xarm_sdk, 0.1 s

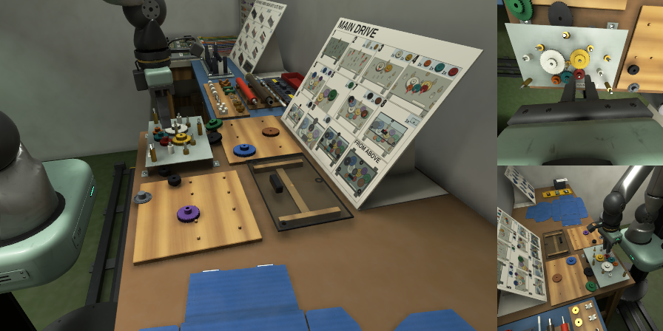R 330 127 90, 1 0 -100, 13 -99 0, 17. Base. Camera 363 -534 362, 19 83 -53, 97 -24 -2
arm.set_servo_cartesian([330.4, 127.2, 90.2, -179.9, -0.4, 7.6])
arm.set_gripper_position(132)
base.move(0.0, 0.0, 0.0)

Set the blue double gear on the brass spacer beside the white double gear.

arm.set_servo_cartesian([362.2, 118.1, 101.0, -179.9, -0.3, 7.6])
arm.set_gripper_position(201)
